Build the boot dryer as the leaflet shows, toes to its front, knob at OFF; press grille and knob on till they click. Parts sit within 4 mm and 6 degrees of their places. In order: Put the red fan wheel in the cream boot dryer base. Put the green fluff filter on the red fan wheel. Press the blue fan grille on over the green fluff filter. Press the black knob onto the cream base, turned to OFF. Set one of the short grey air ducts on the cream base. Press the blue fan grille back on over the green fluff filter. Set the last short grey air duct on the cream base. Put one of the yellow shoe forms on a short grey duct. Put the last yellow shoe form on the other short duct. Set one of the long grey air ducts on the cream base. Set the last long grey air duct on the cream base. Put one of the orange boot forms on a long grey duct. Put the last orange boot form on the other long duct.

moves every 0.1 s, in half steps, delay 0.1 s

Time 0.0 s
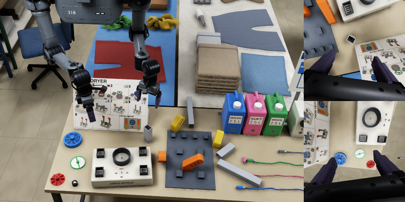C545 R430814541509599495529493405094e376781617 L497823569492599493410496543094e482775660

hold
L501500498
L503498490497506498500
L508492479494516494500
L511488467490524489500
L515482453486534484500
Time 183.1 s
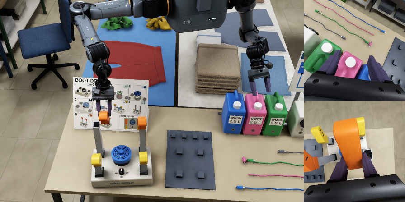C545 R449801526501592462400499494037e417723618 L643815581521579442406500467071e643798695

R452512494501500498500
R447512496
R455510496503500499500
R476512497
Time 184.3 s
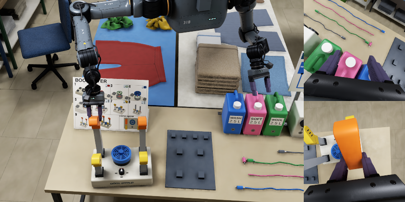C545 R438807525502593463400500494037e417723619 L643815581521579442406500467071e643798695

R500518500
R500520500
R500516500
R500510500
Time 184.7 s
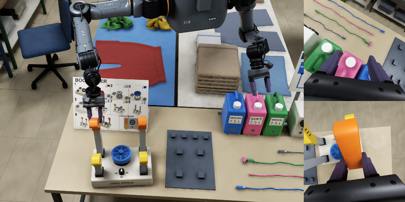C545 R438811525502593463400500494037e417723618 L643815581521579442406500467071e643798695

hold
hold
R501502503500500500516
R501500503500500500522
hold
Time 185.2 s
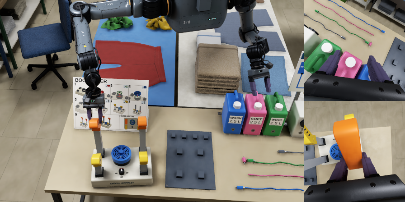C545 R437811525502593463400499494037e417723618 L643815581521579442406500467071e643798695

hold
hold
hold
hold
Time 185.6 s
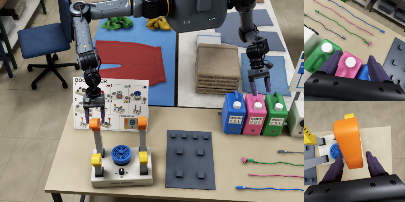C545 R438811525502593463400499494059e417723618 L643815581521579442406500467071e643798695

hold
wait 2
R500476512
R494452525
R470446538496500500500e494506564
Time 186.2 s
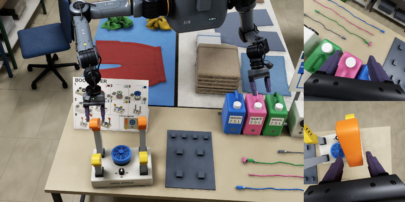C545 R437807527502593463400499494059e417723620 L643815581521579442406500467071e643798695

R447454545491500499500
R425472546485500498500
R409488538482500499535
R404496535482500499500e508508582
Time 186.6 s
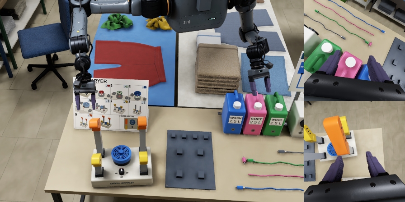C545 R424799536503589455400500494059e415724637 L643815581521579442406500467071e643798696

R410500532482500499500e509512569 Le500500500
R428502526484500500500e510510553
R445502521488500500500 Le496504500
R473500509
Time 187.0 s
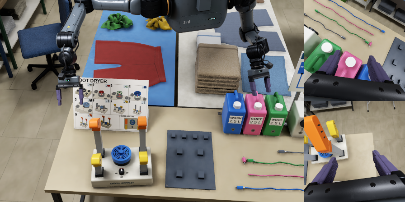C545 R406799542503583444400500494094e417726652 L643815581521579442406500467071e644798696

hold
R498498499
hold
hold
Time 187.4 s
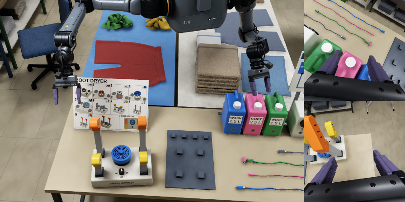C545 R404799543504582443400500494094e417726654 L643815581521579442406500467071e643798695

hold
hold
hold
hold
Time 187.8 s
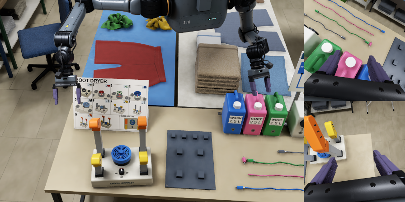C545 R404799543504582443400500494094e417726654 L643815581521579442406500467071e643798695

hold
hold
hold
hold
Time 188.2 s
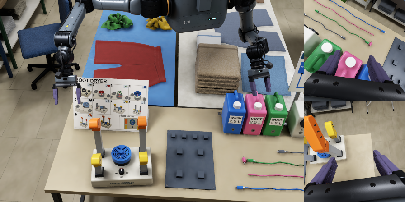C545 R404799543504582443400500494094e417726654 L643815581521579442406500467071e643798695

done
